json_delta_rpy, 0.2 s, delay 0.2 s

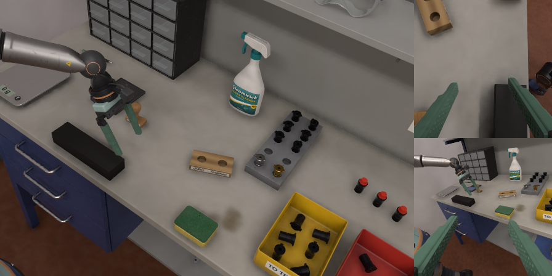R 406 -107 278, 4 96 -28, 94 -13 -31, 80. L 357 484 89, 33 -27 -90, -61 -79 1, 80. Camera 342 -280 917, 20 66 -72, 98 -18 11

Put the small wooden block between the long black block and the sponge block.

{"left": {"position": {"x": 48.0, "y": -5.4, "z": 0.2}, "rotation": {"roll": -0.4, "pitch": -0.5, "yaw": 3.8}}}
